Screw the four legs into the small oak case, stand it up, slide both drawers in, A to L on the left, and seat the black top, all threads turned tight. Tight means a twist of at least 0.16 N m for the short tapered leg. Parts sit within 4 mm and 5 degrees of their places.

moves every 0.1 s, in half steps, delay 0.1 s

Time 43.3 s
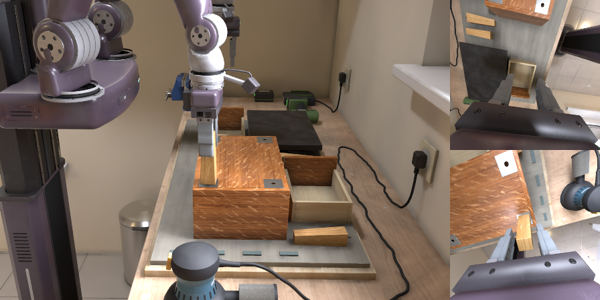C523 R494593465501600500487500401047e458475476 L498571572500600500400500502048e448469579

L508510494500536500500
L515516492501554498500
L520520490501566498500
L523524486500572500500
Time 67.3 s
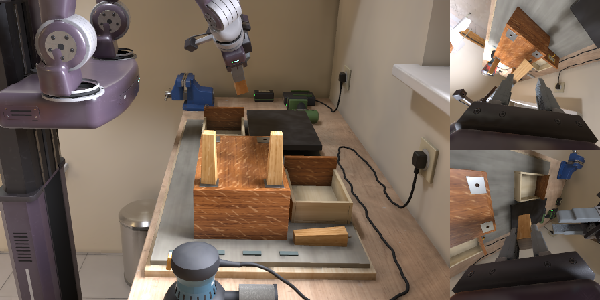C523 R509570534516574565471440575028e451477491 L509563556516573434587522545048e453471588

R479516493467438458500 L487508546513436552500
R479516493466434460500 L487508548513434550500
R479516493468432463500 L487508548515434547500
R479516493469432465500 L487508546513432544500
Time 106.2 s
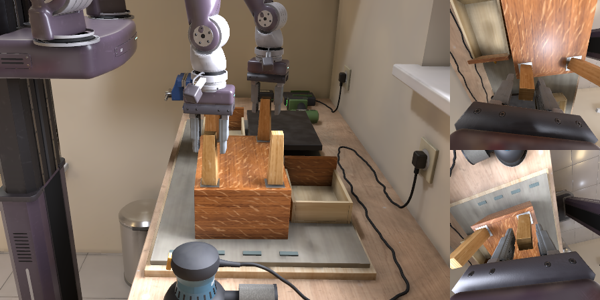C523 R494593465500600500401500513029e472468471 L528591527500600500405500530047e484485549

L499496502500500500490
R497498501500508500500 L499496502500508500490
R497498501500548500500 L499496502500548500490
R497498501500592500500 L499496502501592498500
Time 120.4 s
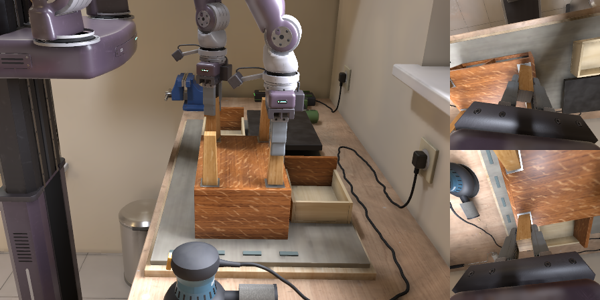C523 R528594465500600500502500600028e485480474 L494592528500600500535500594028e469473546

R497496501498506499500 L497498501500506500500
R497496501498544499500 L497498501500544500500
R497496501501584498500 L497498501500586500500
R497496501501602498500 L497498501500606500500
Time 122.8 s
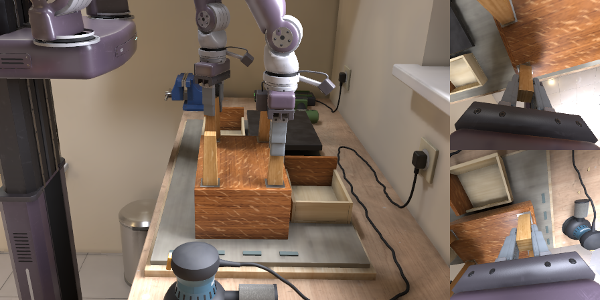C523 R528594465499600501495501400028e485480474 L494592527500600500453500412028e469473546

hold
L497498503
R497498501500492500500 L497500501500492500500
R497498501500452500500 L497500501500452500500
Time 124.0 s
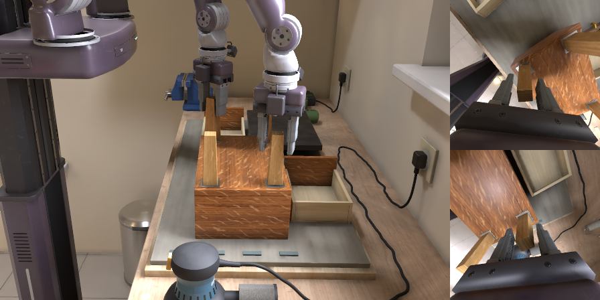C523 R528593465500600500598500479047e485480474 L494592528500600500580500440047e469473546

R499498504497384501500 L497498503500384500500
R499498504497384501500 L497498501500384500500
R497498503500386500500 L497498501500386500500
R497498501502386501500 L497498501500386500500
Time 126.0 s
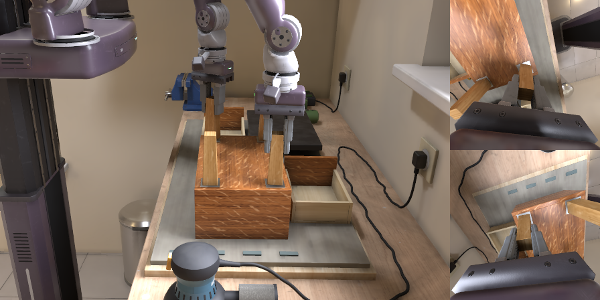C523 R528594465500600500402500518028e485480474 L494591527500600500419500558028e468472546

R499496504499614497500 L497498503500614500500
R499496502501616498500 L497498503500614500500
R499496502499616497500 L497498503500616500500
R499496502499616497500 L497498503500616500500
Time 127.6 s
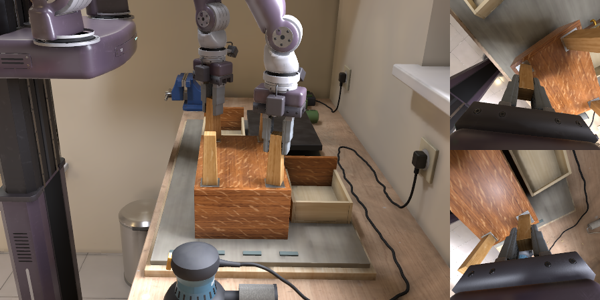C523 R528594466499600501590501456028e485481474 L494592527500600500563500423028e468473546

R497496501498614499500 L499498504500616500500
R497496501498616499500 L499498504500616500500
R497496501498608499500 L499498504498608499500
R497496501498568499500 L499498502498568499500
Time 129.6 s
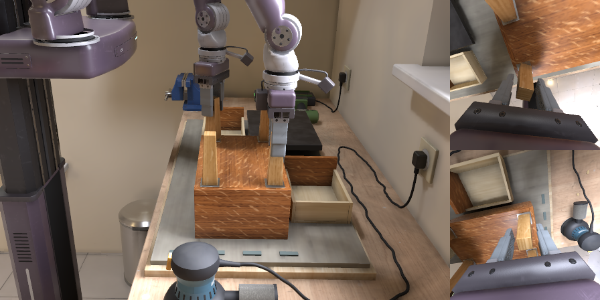C523 R528593465500600500503500400047e485480474 L494592527500600500461500408047e468473546

R497498503499386502500 L497498503500386500500
R497498503499386502500 L497498501500386500500
R497498501500386500500 L497498501500384500500
R497498501500384500500 L497498501500384500500
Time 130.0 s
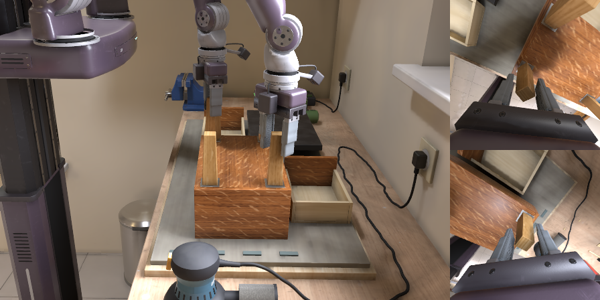C523 R528593465499600500574501433047e485480474 L494591528500600500539500408047e468473546

R497498501500384500500 L497498503500386500500
R499498502500384500500 L497500503500386500500
R497496501500386500500 L499500504500384500500
R497496503500386500500 L499498502500384500500
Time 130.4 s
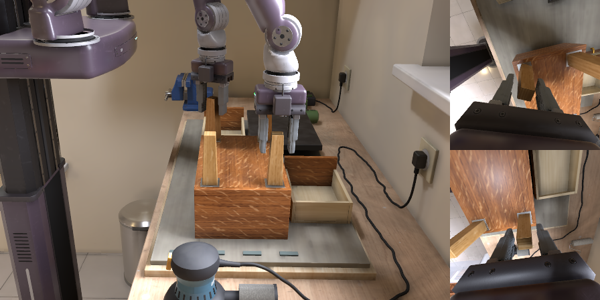C523 R528593465500600500599500512047e485480474 L494592528500600500595500469047e468473546

R497498503500384500500 L497498501500384500500
R499498502500384500500 L497498501499386502500
R499498502499384502500 L497498503499386502500
R499498502497386501500 L497498503500384500500
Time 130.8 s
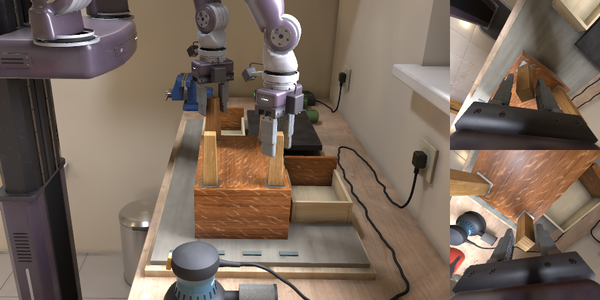C523 R528593465500600500556500583047e485480474 L494592527500600501586500552047e468473546

R497498503500386500500 L497498501500384500500
R495498503500384500500 L497498501500384500500
R497496501500384500500 L497498503500384500500
R499496502500384500500 L497498503498386499500
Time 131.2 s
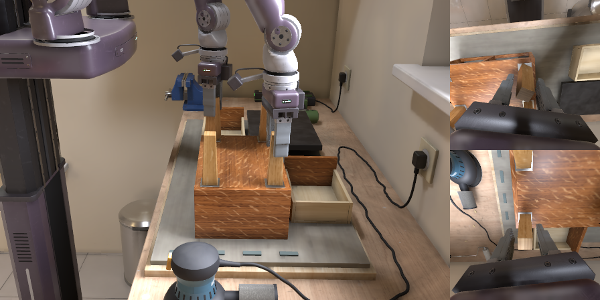C523 R528593465500600500464500593047e485480474 L494591528499600501506499600047e469473546

R499498502500386500500 L497498501498386499500
R497498503498386499500 L497500501500384500500
R497498503498384499500 L497500501500384500500
R497498501500410500460 L499498502500410500460
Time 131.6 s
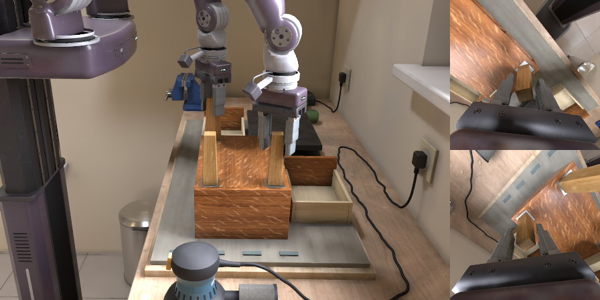C523 R528593465501600500410500544047e485480474 L494592528499600500436500577047e469473546

R497498501500456500460 L499498502500456500460
R497498501500488500460 L497498501500490500460
R499498502500500500490
R499498504500502500490 L497498503500500500462
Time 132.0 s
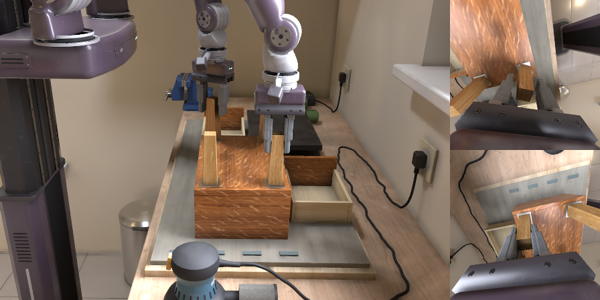C523 R528593465500600501400500503028e485480474 L494592527500600500411500545039e469473546

R499498502500500500490
R497498501500526500500 L497498503500526500500
R497498501498572499500 L497498503500572500500
R499498502500604500500 L497498503500604500500
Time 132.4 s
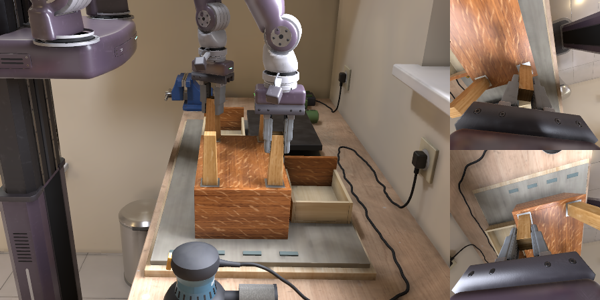C523 R528593465500600501401500511028e485480474 L494592527500600500414500551028e469473546

R499498502500614500500 L497498503500614500500
R499498502500616500500 L499498504500616500500
R499498502501616498500 L499498504500616500500
R499498502498616499500 L499498504500616500500
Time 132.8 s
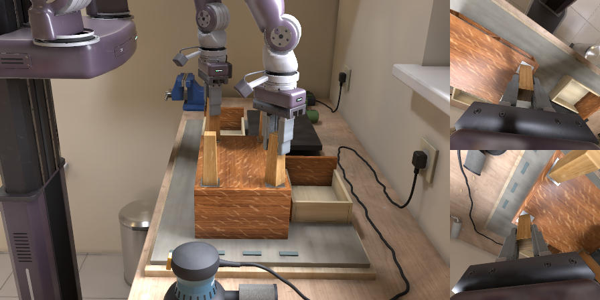C523 R528593465500600500439500579028e485480474 L494592527499600500478500598028e469473546

R499496502498616499500 L499498504500616500500
R499496502501614498500 L497498501500616500500
R500496500499614497500 L497498501500614500500
R500496500499616497500 L497498501498614499500
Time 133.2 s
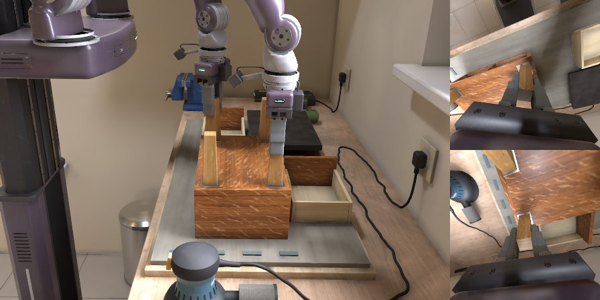C523 R528593466500600500530500595028e485480474 L494592528500600501568500574028e468473546

R500496500499616497500 L497498501500616500500
R500496500499616497500 L497498501500616500500
R500496500499614497500 L497498501498616499500
R500496500499614497500 L497498501500616500500
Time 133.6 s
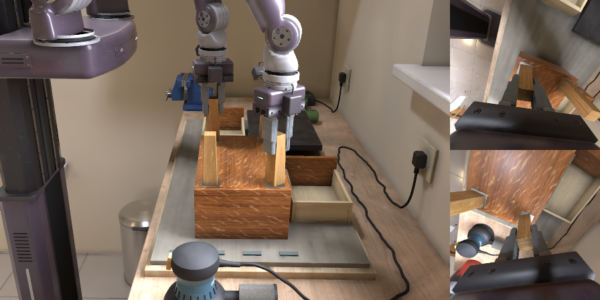C523 R528593466499600500592501539028e485480474 L494592528500600501600500497028e468473546

R500496500499616497500 L497498501500616500500
R498496499499616497500 L496498501498616499500
R498496499499616497500 L496498501500616500500
R498496499499616497500 L496498501500614500500
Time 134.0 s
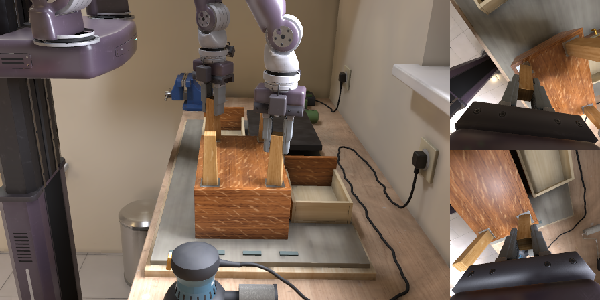C523 R528593466499600500590501456028e485480474 L494592528500600501563500422028e468473546

R498496499498616499500 L495498503498614499500
R498496499498616499500 L495496503498616499500
R498496499498614499500 L495496503500616500500
R497496501498590499500 L495496503500590500500
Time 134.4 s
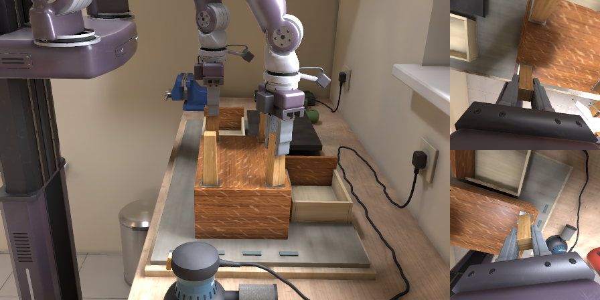C523 R528594466499600501525501403028e485480474 L494592527500600500483500401028e468473546

R497496501498544499500 L495496503500544500500
R497496501498512499500 L497496503500512500500
hold
hold
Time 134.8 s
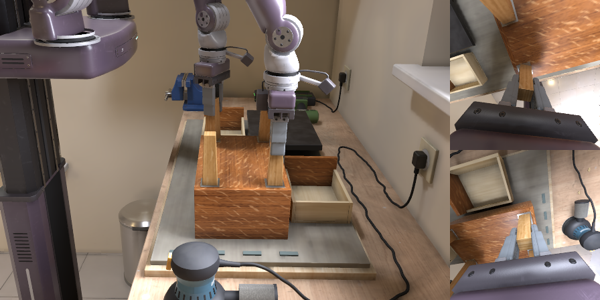C523 R528594466499600501495501400028e485480474 L494592527500600500454500411028e468473546

R497496501498500499519 L497496503500500500519
hold
hold
L497498503
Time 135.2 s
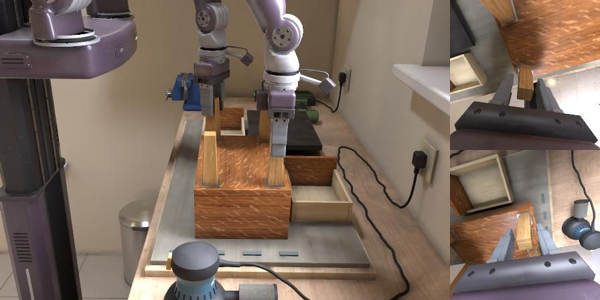C523 R528593465500600501495501400047e485480474 L494591527500600500454500411047e468473546

R497498501500476500500 L497500501498476499500
R497498501500434500500 L499500502498434499500
R497498501500404500500 L499498502500404500500
R497498503500396500500 L497498501500396500500
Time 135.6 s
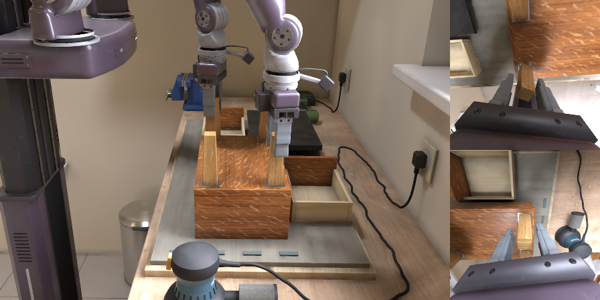C523 R528593465499600501527501404047e485480474 L494592528500600500484500401047e468473546

R497498503500394500500 L497498501500394500500
R497498501498394499500 L497498503500394500500
R497496501498394499500 L497498503500394500500
R497496501499394502500 L497498503500394500500
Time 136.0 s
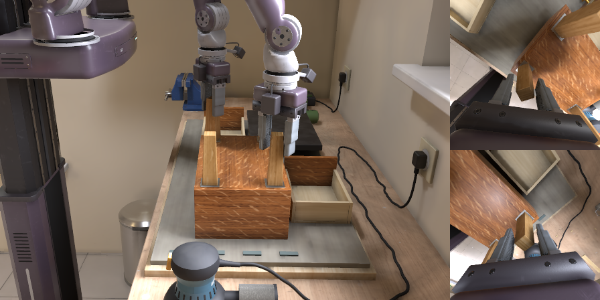C523 R528593465500600500587500451047e485480474 L494592528500600500558500419047e468473546

R497498503499418502500 L497498501500418500500
R497498503500460500500 L499498502500460500500
R497498501500490500460 L499500502500490500460
R497498501500500500460 L497500503500500500460
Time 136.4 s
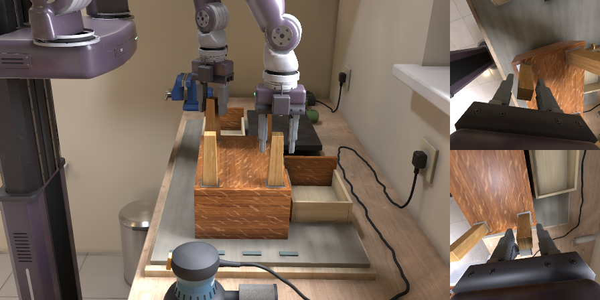C523 R528593465500600499600500496047e485480474 L494591528500600500589500454046e468473546

R499498502500502500462 L497498503500500500468
hold
R499498504500526500500 L497498503500528500500
R499498504501570498500 L497498501500574500500
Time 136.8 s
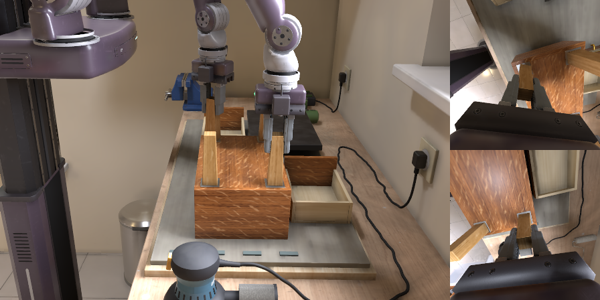C523 R528593465499600499600501493028e485480474 L494592528500600500588500452028e468473546

R499498504501604498500 L497498503500606500500
R499498502501616498500 L497498503500616500500
R499498502501616498500 L497498503500602500500
R499498502499616497500 L497498503500574500500
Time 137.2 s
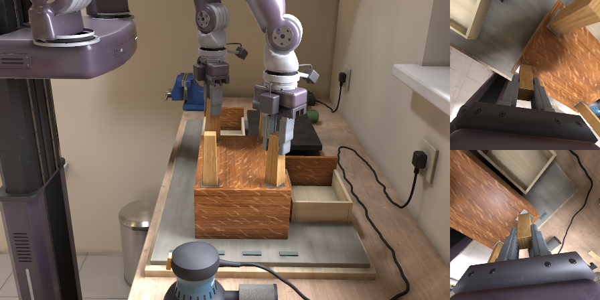C523 R528593465499600500569501428028e485480474 L494592527500600500532500405028e468473546

R499498502499600497500 L497498503500548500500
R499498502499574497500 L497498503500532500500
R499496502499548497500 L497498503500520500500
R499496502499532497500
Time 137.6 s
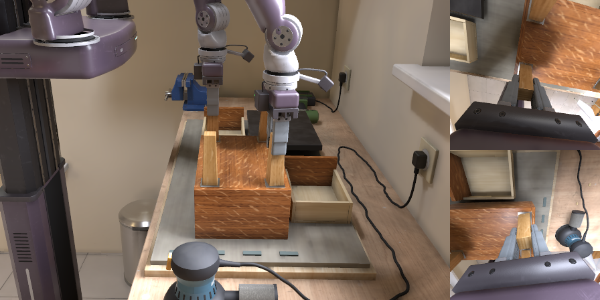C523 R528593465499600500512501401028e485480474 L494592527500600500500500400028e468473546

R499496502501520498500
hold
hold
R499496502501506498500
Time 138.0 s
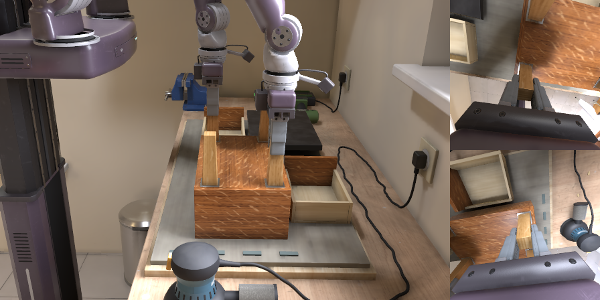C523 R528593465499600501501501400028e485480474 L494592527500600500500500400028e468473546

R499496502501510498500
R500496500498510499500
hold
hold
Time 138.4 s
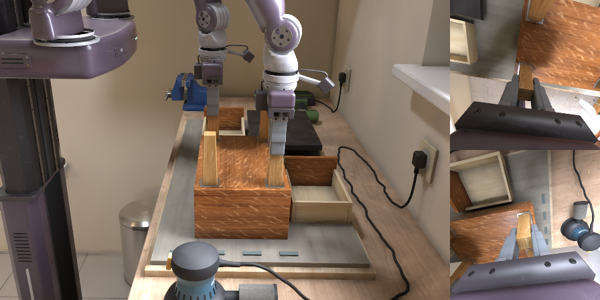C523 R528593465499600500499500400028e485480474 L494592527500600500499500400028e468473546

R499496502500506500519
hold
hold
hold
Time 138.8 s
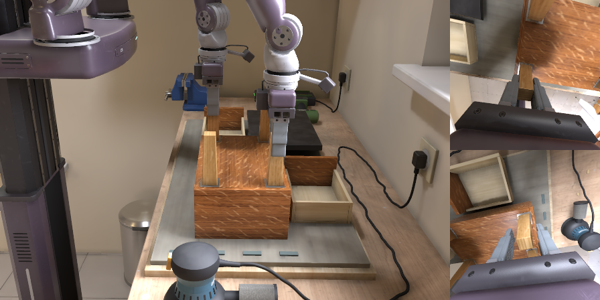C523 R528593465499600501497501400047e485480474 L494592527500600500499500400028e468473546

R497498503500496500500
R497498501500458500500
R497498501500418500500
R497498503500398500500
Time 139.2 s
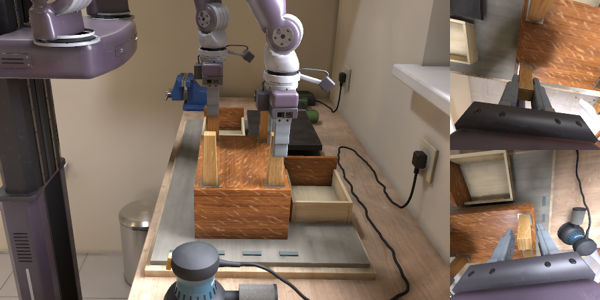C523 R528593465499600501517501402047e485480474 L494592527500600500499500400028e468473546

R497498503500394500500
R497498501500394500500
R497496501500394500500
R497496503500396500500
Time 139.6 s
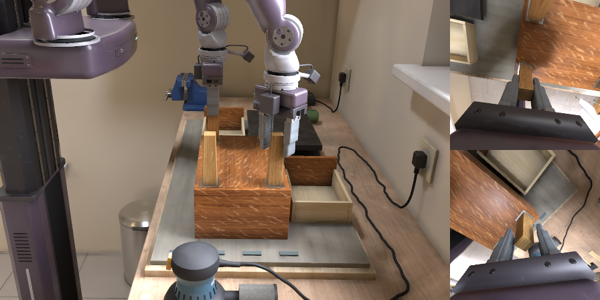C523 R528593465499600500582501443047e485480474 L494592527500600500499500400028e468473546

R497498503500402500460
R496498501500438500460
R496498501500478500460
R500496500499496497490
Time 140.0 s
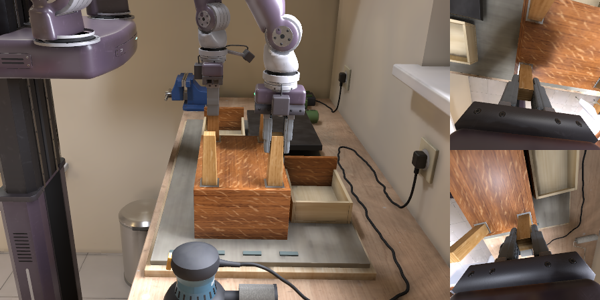C523 R528593466499600500600501496028e485480474 L494592527500600500499500400028e468473546

R500496500499500497490
R500496500500500500490
hold
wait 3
R498474499 L495476503
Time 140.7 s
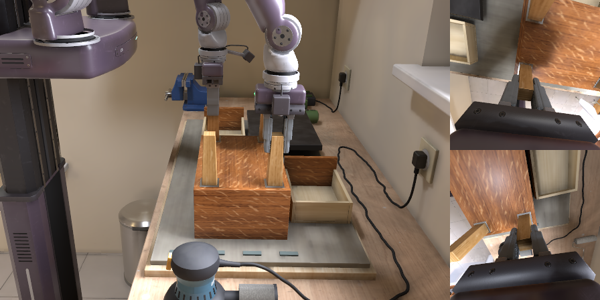C523 R528593466499600500600501496027e485480474 L494592527500600500499500400028e468473546

R498456499 L495458503e479476519
R499462502 L494464506e482482517
R494486511499502497500 L489490515e494496511
R494502525 L490508531499504497500e505500510
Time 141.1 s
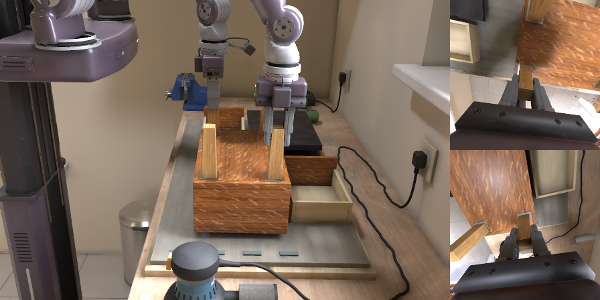C523 R527589466498600500600502496027e483478475 L494587527500600500499500400028e465470548

R496508539 L492512544e509500518
R497484549 L494486553500504500500e499480529
R496456551e495484517 L493460556e490462539
R496464551499502496500e485480527 L491470554
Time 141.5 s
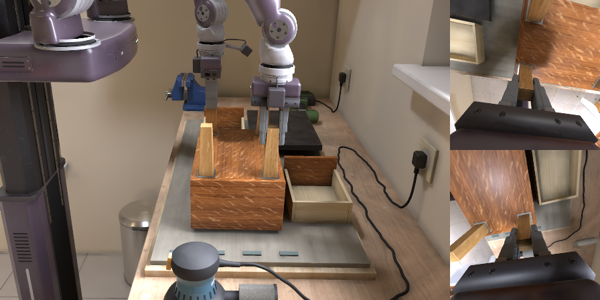C523 R526591473498600500600502495027e483477479 L493588535500600500498500400028e466469552

R494496544e498500525 L489500549501504498500
R498522527e512518516 L490524531
R504530508e517524505 L498534512
R505524497 L499528502
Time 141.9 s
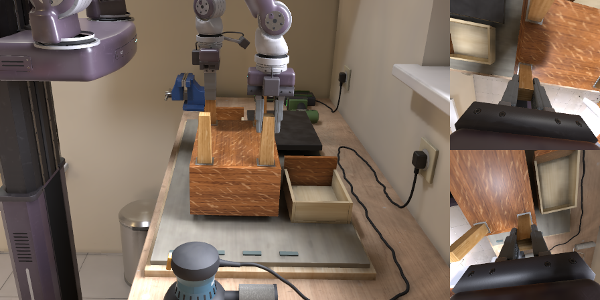C523 R525590482499600500600501495027e482476484 L492588544501600500497500400028e467467557

R505508497 L498512499
R501500498501504498500 L493500502500506500500
R500500500501508498500 L493500502500510500500
hold
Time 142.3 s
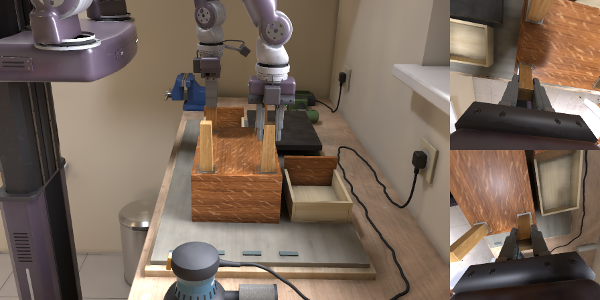C523 R525593482499600500600501494027e484479484 L492592544501600500497500400028e469470556

hold
R501500498501506498525 L493500502502508501524
hold
hold
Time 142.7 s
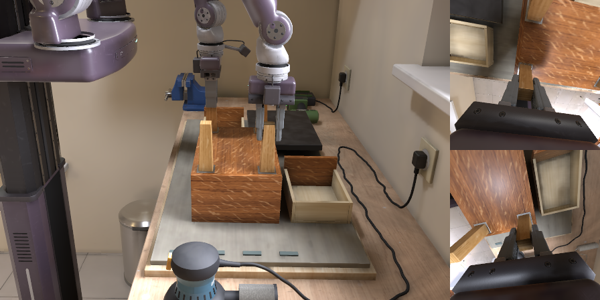C523 R526594482499600500600501492053e484479484 L492592544500600500495500400048e469470556

L497498501
R497492501 L497494501
R497466501 L499476502
R497438501 L499454502
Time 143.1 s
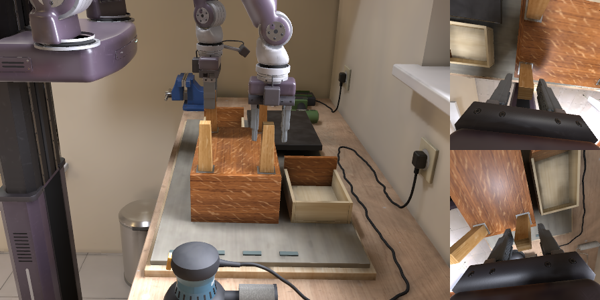C523 R526593481500600500600500491053e483477484 L492591544500600500493500400052e468469557

R495428503 L497430501
R495434503 L496414501
R496460501 L498408499
L500412500499500502500
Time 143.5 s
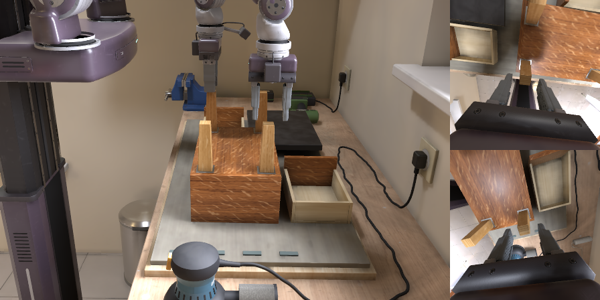C523 R525580482500600500600500491053e478470484 L492578544501600500493500400052e461460560

L500428500
L500448500
R499498502 L500472500
hold
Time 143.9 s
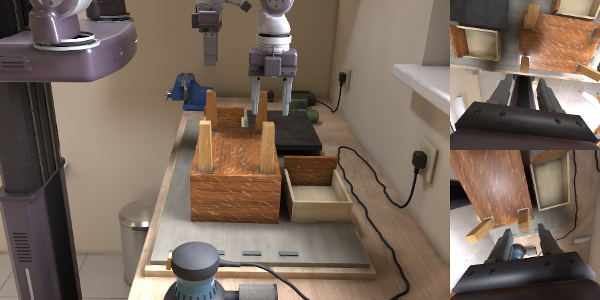C523 R526579482500600500600500491053e478469484 L492563544500600500493500400052e453452565

hold
hold
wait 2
R497500501
hold
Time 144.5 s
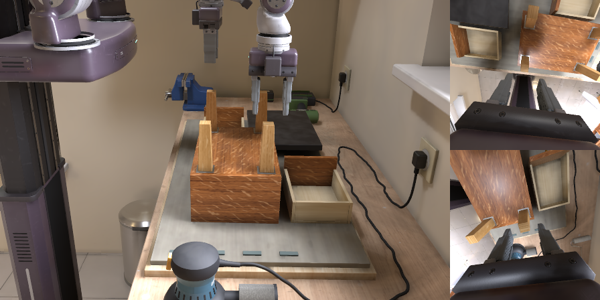C523 R526578482500600500600500491053e478469484 L492562544500600500493500400052e453451565

hold
hold
B498496500
B493486500
R497498497 B487474500
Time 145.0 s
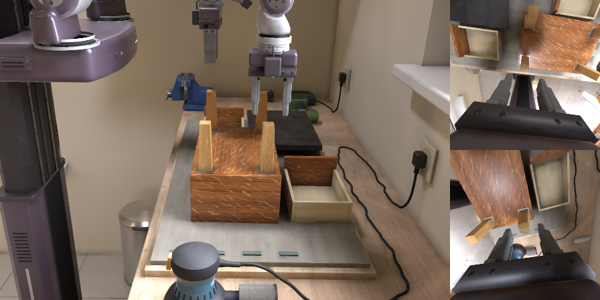C523 R525579482500600500600500491053e478469484 L492562544500600500493500400052e453451564

B485470501
B488476501
B494488500
hold
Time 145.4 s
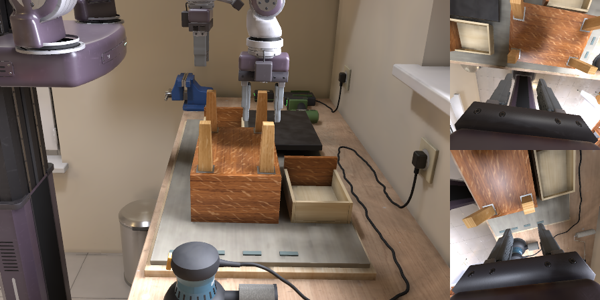C523 R519579469500600500600500491053e472469473 L485561532500600500493500400052e447451554

hold
hold
hold
hold
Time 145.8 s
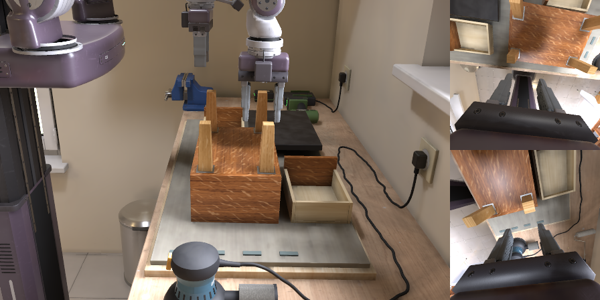C523 R520579472500600499600500491053e472469473 L487562534500600499493499400052e447451553

hold
hold
hold
hold
